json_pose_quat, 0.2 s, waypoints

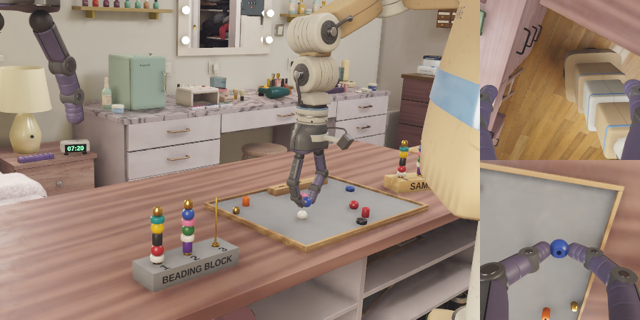R 337 -337 72, 0 0 -100, 38 93 0, 15, tips 0 -17 145, 0 15 146. L 453 280 307, 0 0 -100, 0 -100 0, 126, tips 0 75 146, 0 -74 147. Base. Camera 95 687 410, 34 -91 -25, -93 -36 4
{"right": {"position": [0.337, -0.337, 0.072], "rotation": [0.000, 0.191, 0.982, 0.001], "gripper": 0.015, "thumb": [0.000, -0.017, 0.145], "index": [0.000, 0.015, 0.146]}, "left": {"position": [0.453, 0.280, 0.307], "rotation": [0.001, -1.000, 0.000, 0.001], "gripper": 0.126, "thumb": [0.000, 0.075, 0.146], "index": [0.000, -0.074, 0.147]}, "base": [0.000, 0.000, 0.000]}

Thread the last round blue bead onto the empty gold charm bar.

{"right": {"position": [0.357, -0.300, 0.101], "rotation": [-0.001, 0.083, 0.997, 0.001], "gripper": 0.000, "thumb": [0.000, -0.013, 0.144], "index": [0.000, 0.008, 0.144]}, "left": {"position": [0.454, 0.280, 0.307], "rotation": [0.000, -1.000, 0.000, 0.001]}}
